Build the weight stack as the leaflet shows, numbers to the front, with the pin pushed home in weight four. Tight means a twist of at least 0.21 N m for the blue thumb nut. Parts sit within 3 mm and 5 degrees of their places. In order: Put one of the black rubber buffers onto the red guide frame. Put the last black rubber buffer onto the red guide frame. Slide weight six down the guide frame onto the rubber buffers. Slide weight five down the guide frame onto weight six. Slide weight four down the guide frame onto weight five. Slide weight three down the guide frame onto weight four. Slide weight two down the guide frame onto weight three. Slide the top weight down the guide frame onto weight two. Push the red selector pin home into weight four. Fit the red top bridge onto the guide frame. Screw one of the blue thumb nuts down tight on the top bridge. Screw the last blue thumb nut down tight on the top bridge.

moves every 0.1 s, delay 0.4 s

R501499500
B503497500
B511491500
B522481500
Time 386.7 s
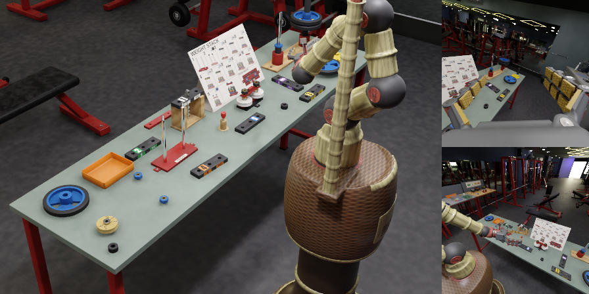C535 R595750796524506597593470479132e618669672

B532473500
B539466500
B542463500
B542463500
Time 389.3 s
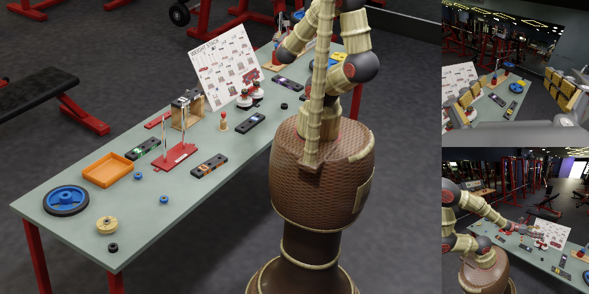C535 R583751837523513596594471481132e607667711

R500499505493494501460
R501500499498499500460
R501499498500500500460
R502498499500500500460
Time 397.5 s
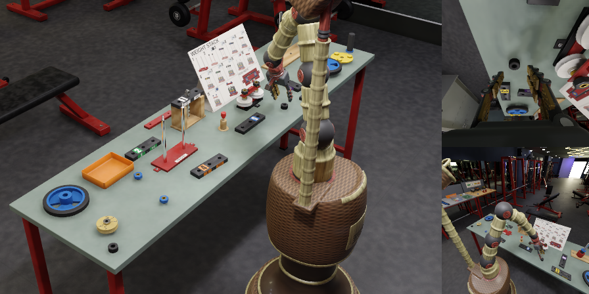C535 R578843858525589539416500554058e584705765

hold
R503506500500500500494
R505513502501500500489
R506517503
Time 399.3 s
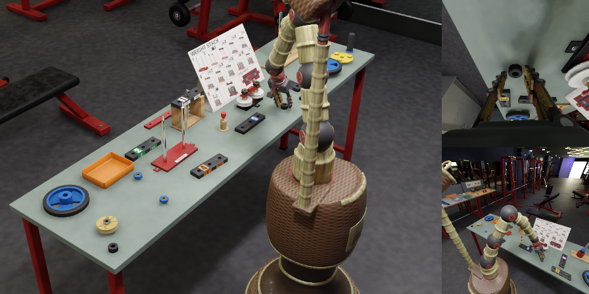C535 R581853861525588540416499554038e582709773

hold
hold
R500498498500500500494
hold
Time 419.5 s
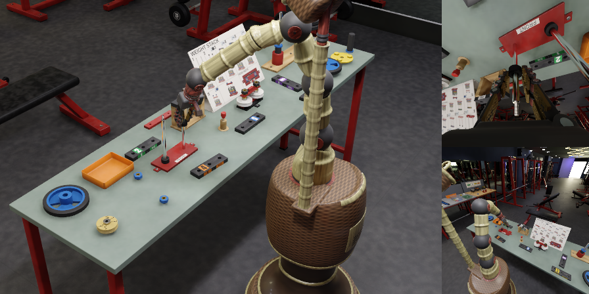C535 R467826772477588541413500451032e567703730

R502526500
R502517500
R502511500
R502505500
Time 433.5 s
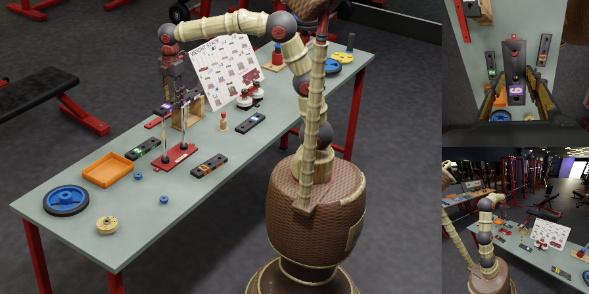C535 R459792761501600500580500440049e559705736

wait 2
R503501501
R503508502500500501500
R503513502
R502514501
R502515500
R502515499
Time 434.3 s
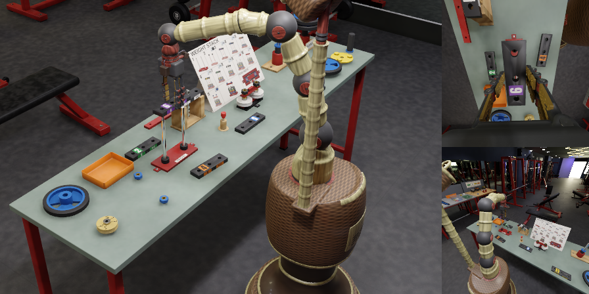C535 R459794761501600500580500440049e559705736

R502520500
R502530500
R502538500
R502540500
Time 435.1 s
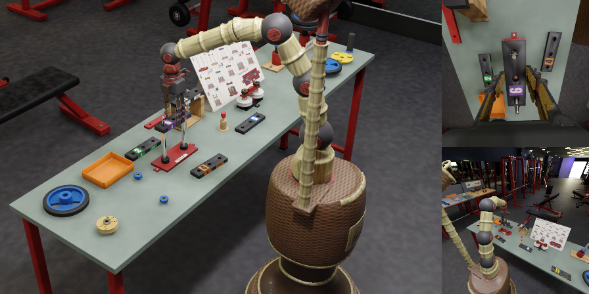C535 R459817762500600500580500440049e553709737

R502529500
R502523500
R502516500
R502509500
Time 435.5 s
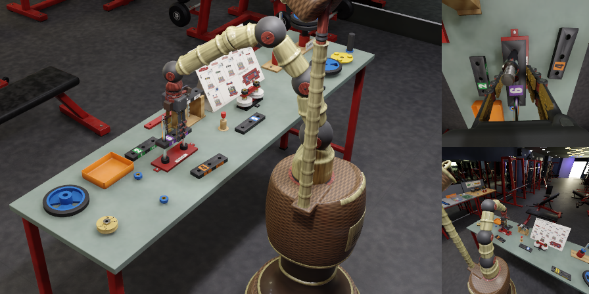C535 R459835761497600502580504440049e548712738

R502501500
hold
hold
R502499500500500500514
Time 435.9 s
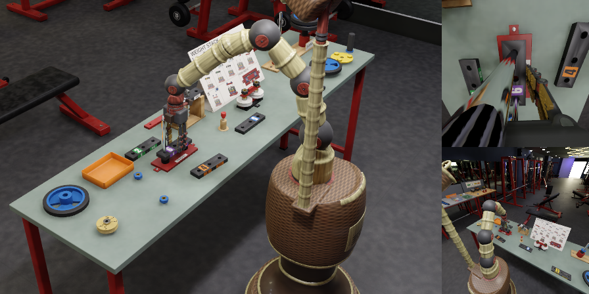C535 R459846761496600503580505440049e544715739

hold
hold
hold
hold
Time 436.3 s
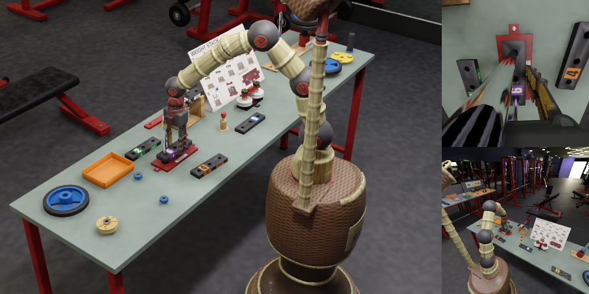C535 R459846761496600503580505440049e544715739

hold
hold
hold
R501491500
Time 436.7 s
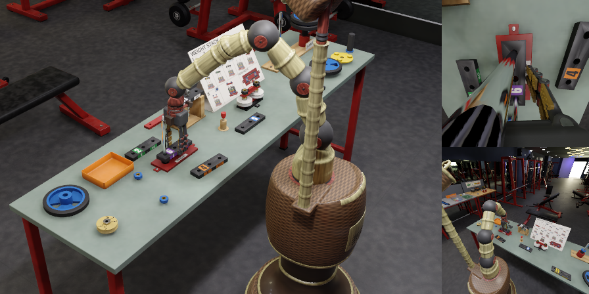C535 R459846761496600503580505440061e544715739

R501478500
R500461500501500503506
R500446501501500506500
R509446512501500504510
R523460531499500497500
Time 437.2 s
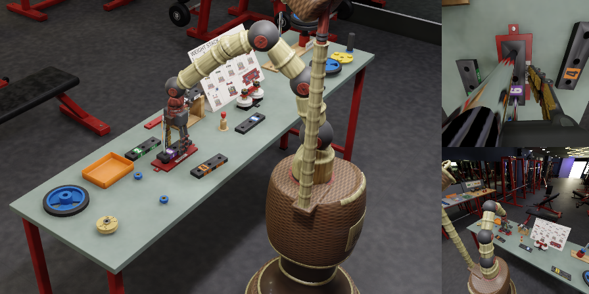C535 R459845761496600503580505440063e546714739

R533480548500500497500
R536491557503501505500
R539496557507501512500
R541497556509501514500
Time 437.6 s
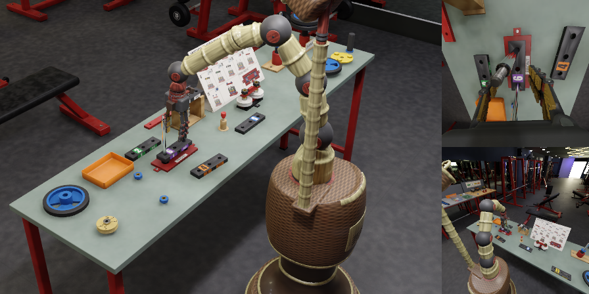C535 R461825764491599505580510441071e558707738

R541499556510500512500
R540500557510501507500
R542503555507501501500
R546506551502501495500
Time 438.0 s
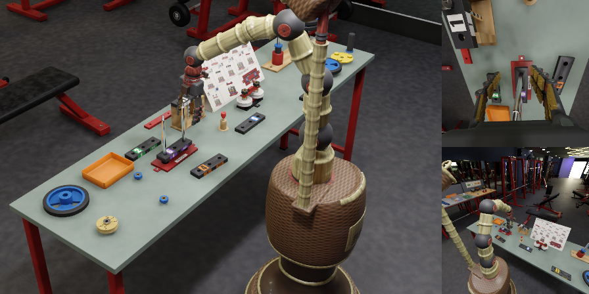C535 R476821787482598509578520441073e573703739

R552512545497501490500
R556517537492501486500
R559523528493501488500
R560527520500501495500
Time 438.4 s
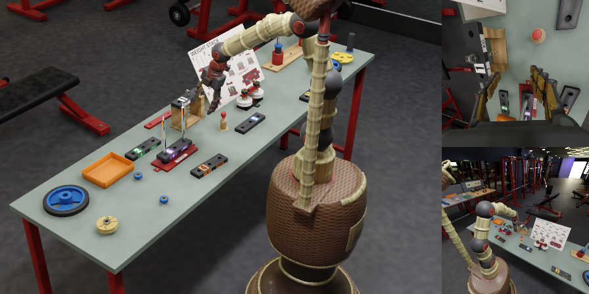C535 R492822809474595519576532443073e580703741

R561530511503501498500
R560530504499501496500
R551527501494501493500
R538522501490501491500
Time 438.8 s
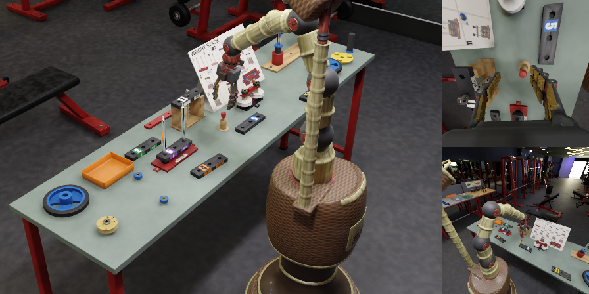C535 R514830824489599511579516441073e580704748

R523514500490500492500
R511507499
R504501498
hold
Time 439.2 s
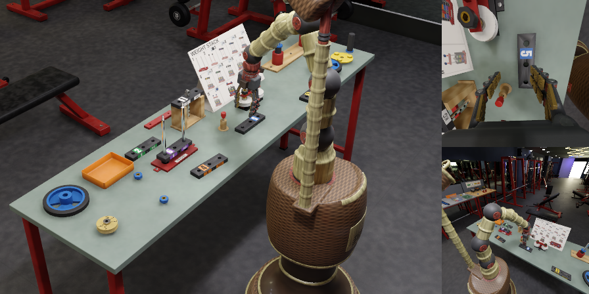C535 R537841826494599508579510440073e581706753

hold
hold
hold
hold
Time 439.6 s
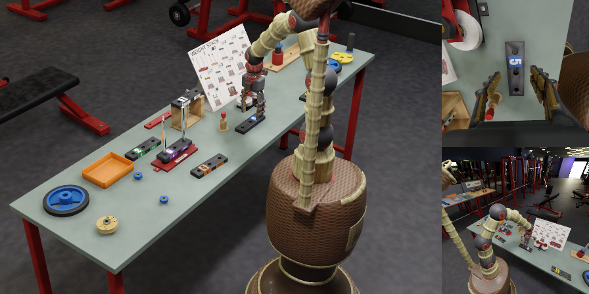C535 R541844826499600500579501439073e580707756

hold
R500499498
hold
hold
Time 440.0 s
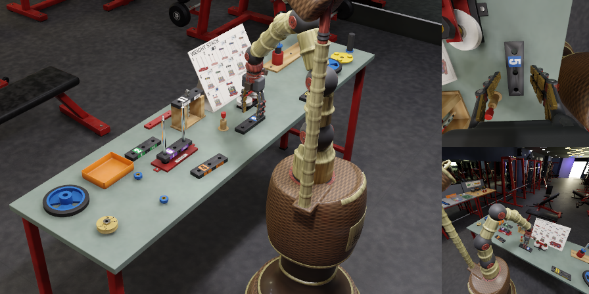C535 R541844826499600501579501439073e580707756

hold
R501507499500500500495
R501516499500500499490
R501520499
R500517500501500500485
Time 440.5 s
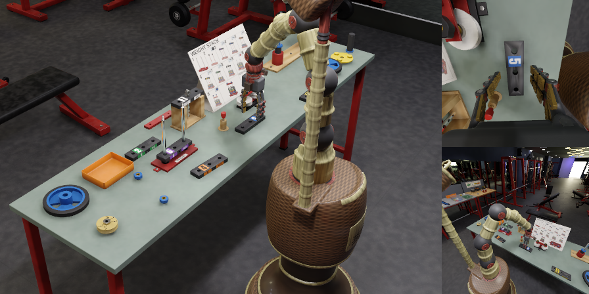C535 R540844826499600501579501439073e580707756

R500513499
R501511499
R501507499
hold
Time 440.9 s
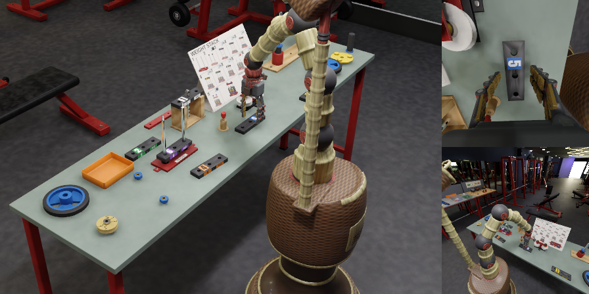C535 R540852826500600501579500439068e577709761

hold
R500498498500500500480
hold
hold
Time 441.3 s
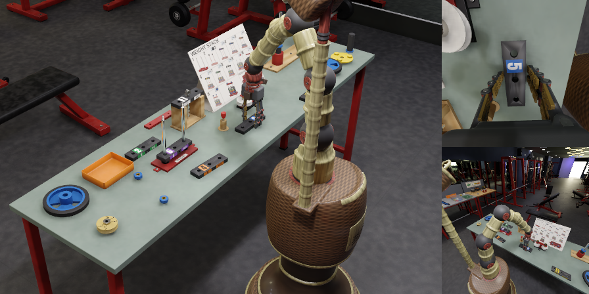C535 R541855826500600501579501439058e576711762

hold
hold
hold
hold
hold
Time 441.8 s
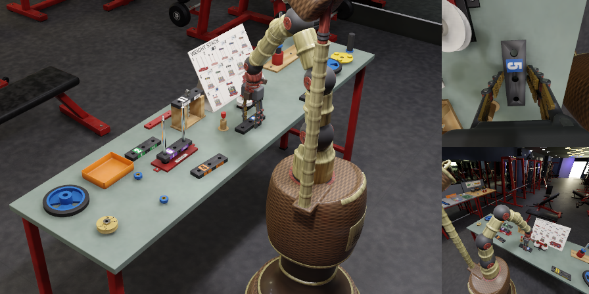C535 R540855826500600501579501439051e576711762

hold
hold
R501488498500501500500
R500477497500503500500
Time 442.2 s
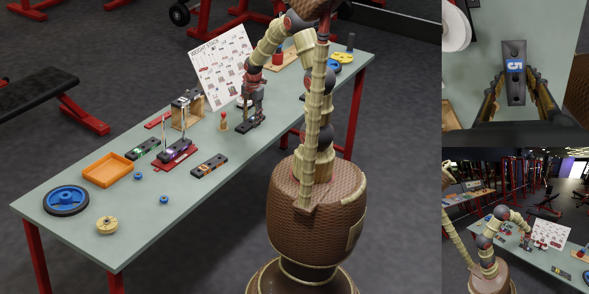C535 R540855826500600501579501439049e576711762

R497464493500509500500
R495456486500515500500
R493452478500523501500
R492451472500530501500
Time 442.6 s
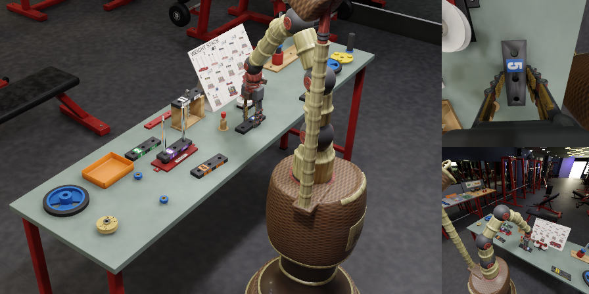C535 R541854825500600501579500438049e578709760

R491452469500533500500
R490452469500534500500
R490451469500534501500
R490452469500534501500
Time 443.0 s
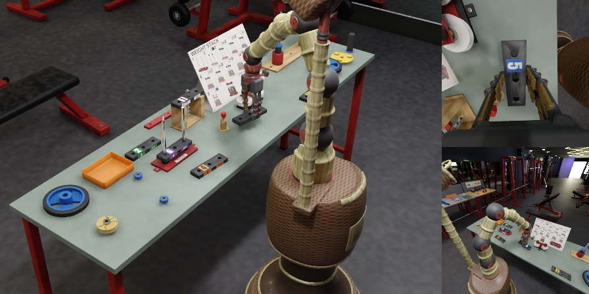C535 R539838819500600501560501420049e584704746

R488453470499534501500
R485456471499534501500
R481461472500534501500
R477465473500534501500
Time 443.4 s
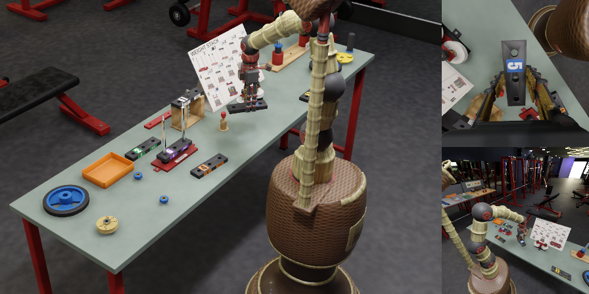C535 R535820805500600501516501401049e593700731

R473469474499533501500
R469472475499533501500
R465476476500534501500
R461481477500534501500
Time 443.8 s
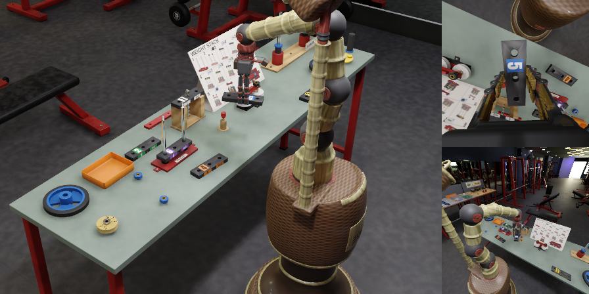C535 R528804793500600502467501406049e599699724

R456485478500534501500
R453488479500534501500
R451490480500534502500
R450491480500534502500
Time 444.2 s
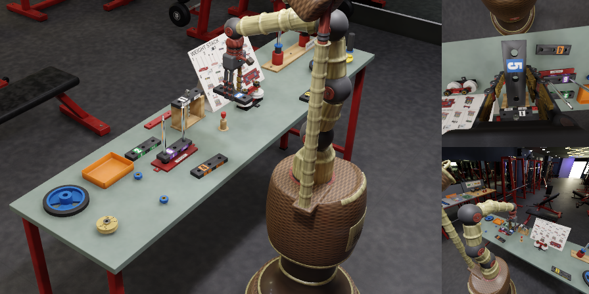C535 R515795783500600501427501432049e597699726

R450491480500533502500
R450491480500533501500
R450492480500534501500
R450492481500534501500
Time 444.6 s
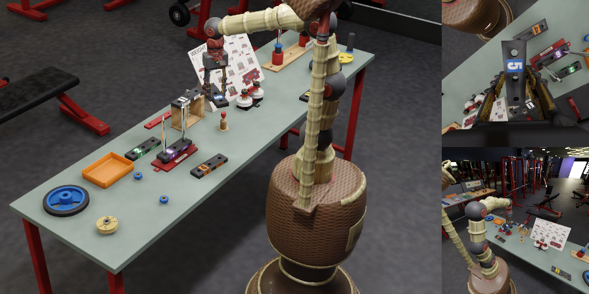C535 R495792774500600501403501475049e586699731

R453493482500532502500
R458494483500529502500
R469500487500521501500
R481506492500513501500
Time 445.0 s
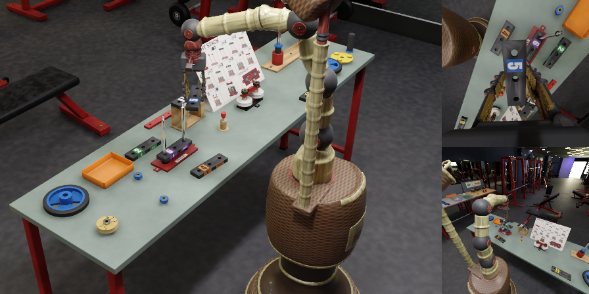C535 R474791765501600501403501523049e570702734

R493505497500506501500
hold
R502494501
hold
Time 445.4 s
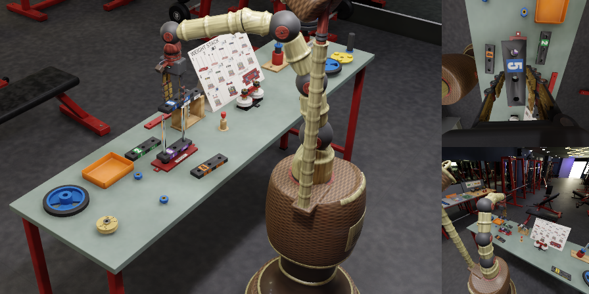C535 R458792759500600500418500557049e559705735

hold
hold
R501495500
R502494500
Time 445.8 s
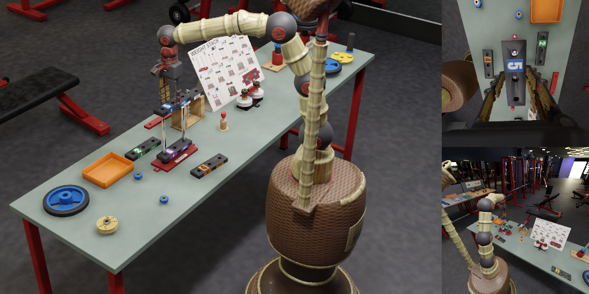C535 R457793759499600500420499559049e558705735

R502494501
hold
R502495501
hold
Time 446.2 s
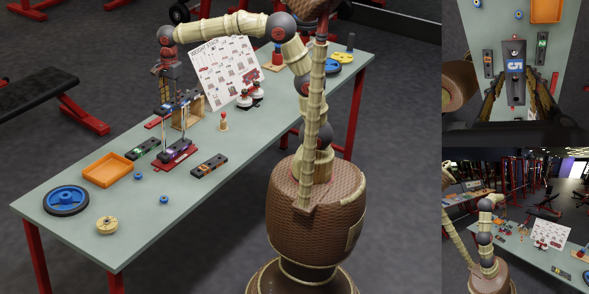C535 R457793759499600500419499559049e558705735

hold
hold
hold
hold
R502502500
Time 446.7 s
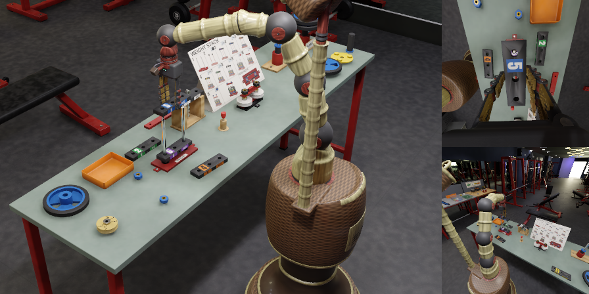C535 R457793759499600500419499559049e558705735

R502509499
R502515499
R502515500
R503515500
R502516501
R502524500
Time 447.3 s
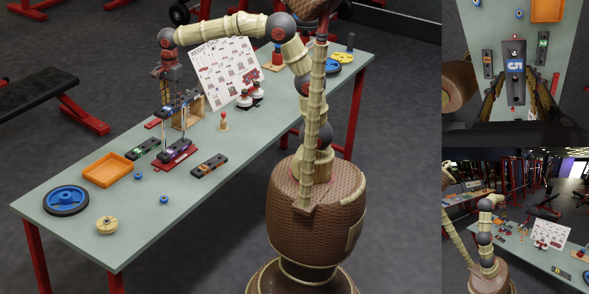C535 R457798759499600500419499559049e558706735

R502535500
R502542500
R502543500500501499500
R502542500499501498500
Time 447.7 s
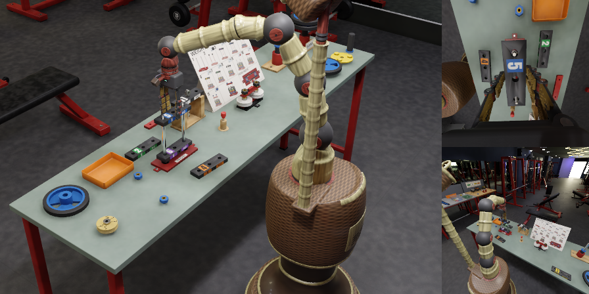C535 R457807759499600500419499559049e556707736

R502540500498500497500
R502535500498500497500
R502528500
R502518500499500499500
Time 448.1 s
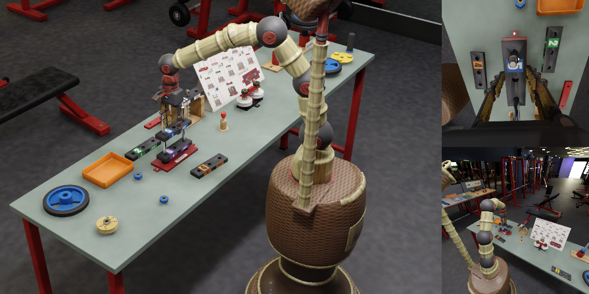C535 R457827759501600500420501560049e549712737

R503510500
R503502500
hold
hold
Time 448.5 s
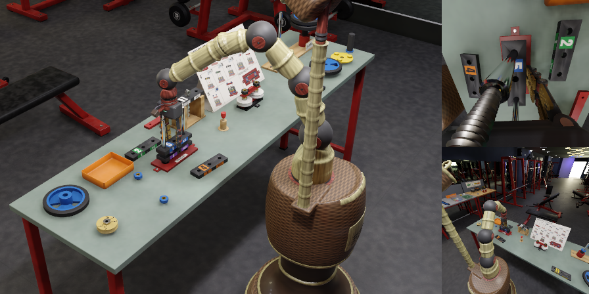C535 R457841759504600497420504559049e542716739

R502499499500500499514
hold
hold
hold
R502499500
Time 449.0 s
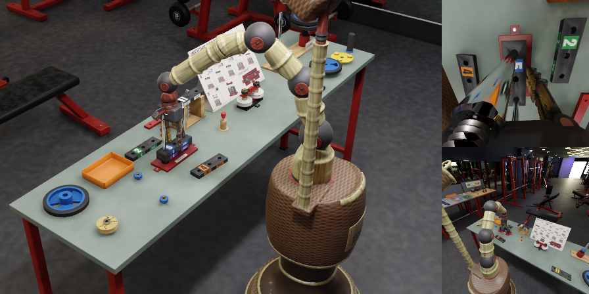C535 R457842759503600497420504560049e541717739

hold
hold
hold
R501491500
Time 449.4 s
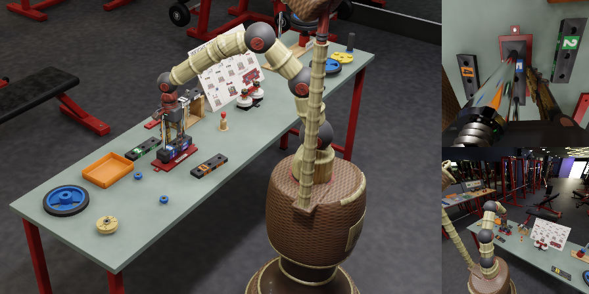C535 R457842758503600498420504560060e541717739

R501479500500499500500
R501465501501492503506
R501457501502481506500
R505459502502473505509
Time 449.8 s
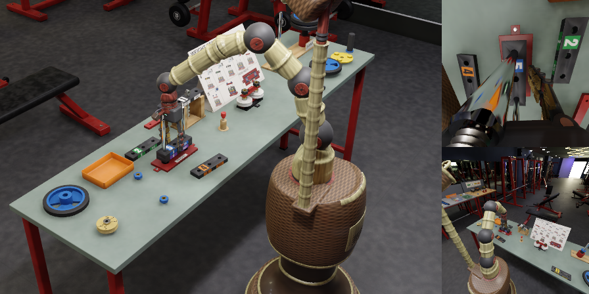C535 R457842759504600497420505560063e541717739

R513472503500468498500
R519484506499466495506
R522492507500466496500
R527494508501466500500
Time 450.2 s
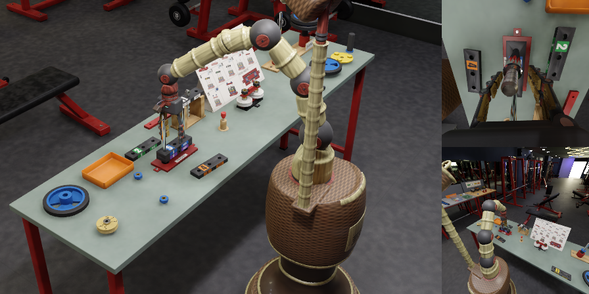C535 R457828759499600500410499545065e550711737

R530494508502466504500e527486497
R531495509501466504500
R531497508500466499500
R529502507501466498500
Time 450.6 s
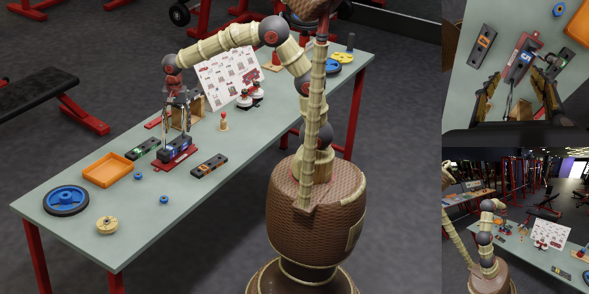C535 R464823761503600501400503498073e556708736

R525503504503466504500
R523504500505466509500
R522505496507466511500
R519507494508466510500
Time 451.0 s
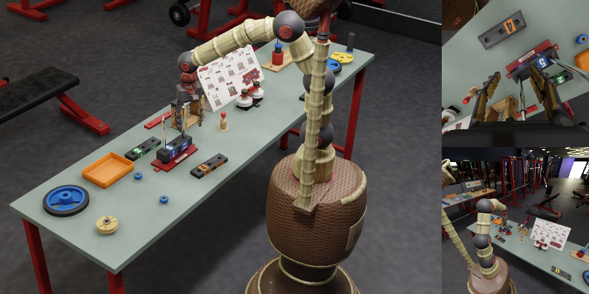C535 R477822764500600503413501451073e567704735

R516509492508466508500
R514512490508466505500
R512513488508467502500
R511514485507467499500
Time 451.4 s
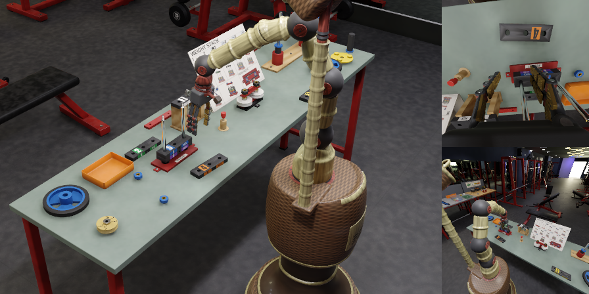C535 R486824764485599508446498416073e582701731

R510514483506467495500
R510516481505466492500
R508517480503466490500
R507518479501467489500
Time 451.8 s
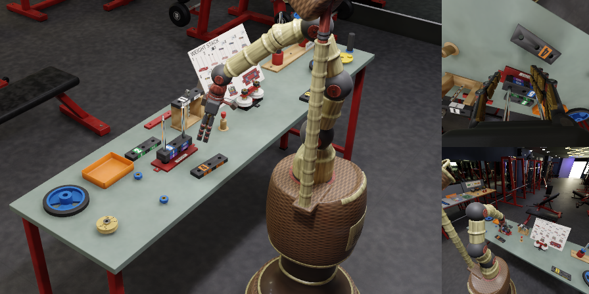C535 R491830759475596509492507401073e588701729

R506518479500468489500
R505515481499472489500
R504510485499479489500
R503506491498487492500
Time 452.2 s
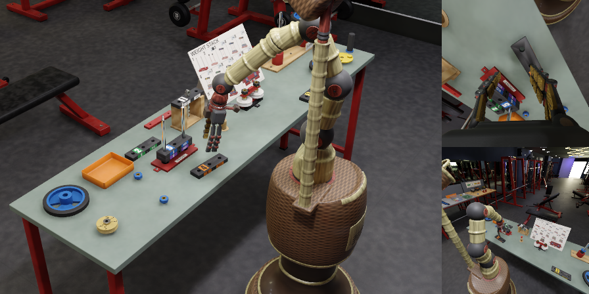C535 R494837751483598505540512409073e582702729

hold
R502499500499499499500
hold
hold
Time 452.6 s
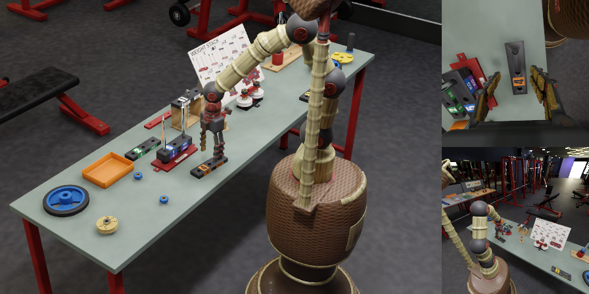C535 R495844744498600502571502430073e572704730

hold
hold
R501507501500500501495e497508500
R500515501500500501490
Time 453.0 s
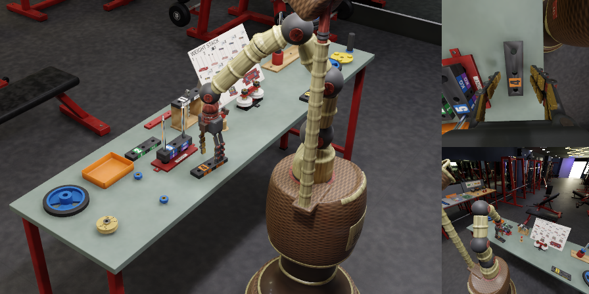C535 R495844744500600500573500431073e571704730

R501518500
R500514500501500500486
R502514500
R502512500
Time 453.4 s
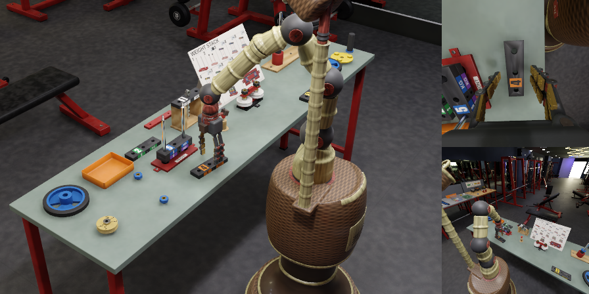C535 R495848744500600500573500431073e570707731

R501507501
hold
hold
R501498500500500501480
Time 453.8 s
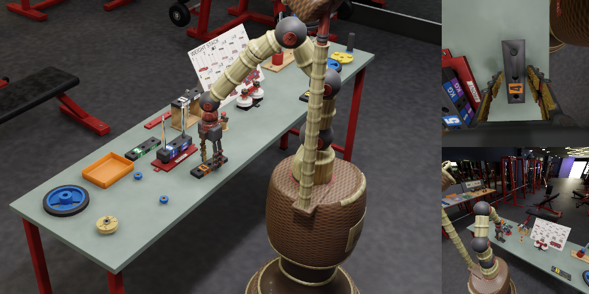C535 R495854744500600501573501431059e565709731

hold
hold
hold
hold
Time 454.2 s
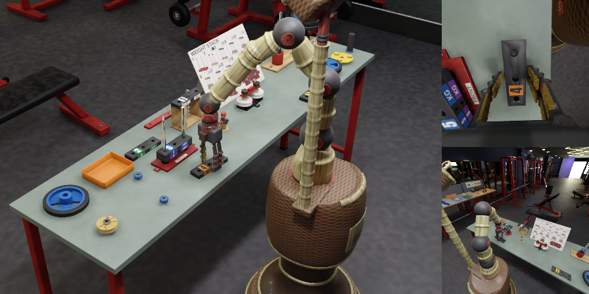C535 R495855744500600501573501431059e565709731

hold
hold
hold
hold
